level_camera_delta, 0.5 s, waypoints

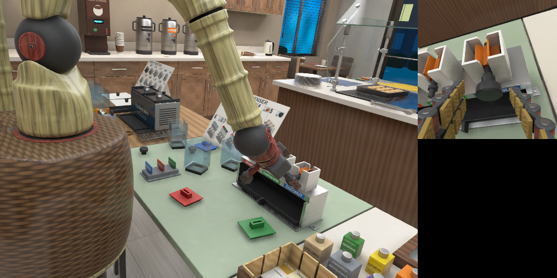R 267 411 798, 54 62 57, 53 28 -80, 60. Base. Camera 1337, 3 36 93, 100 -8 0

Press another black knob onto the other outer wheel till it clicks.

R424483586504510540500 B500500500
